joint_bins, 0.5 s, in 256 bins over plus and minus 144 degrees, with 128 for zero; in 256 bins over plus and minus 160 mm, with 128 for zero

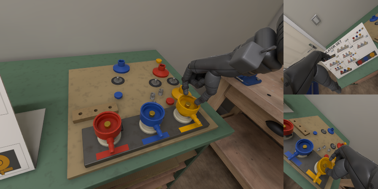R joints 144 79 -89 134 -83 88 -133, 387 -273 115, 0 0 -100, 99 17 0, 14, tips 15 26 124, 15 67 125, 7 43 70, -10 41 63, -22 40 56. L joints 36 123 30 93 122 -99 19, 328 400 333, 0 0 -100, -100 0 0, 96, tips 15 12 123, 21 -106 124, 4 -106 125, -13 -107 122, -28 -104 102. Torso joints 131. Base. Head -22 30. Camera 202 -34 346, 66 -32 -68, -36 -93 9

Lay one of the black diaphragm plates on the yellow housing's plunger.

124 125 123 115 123 121 117 32 128 129 128 128 127 128 127 128 130 128 128 129 128 128 129 128 128 128 128 128 128 128 255 128 128 128 128 128 128 128 128 128 128 128 128 128 128 128 128 128 128 128 128 128
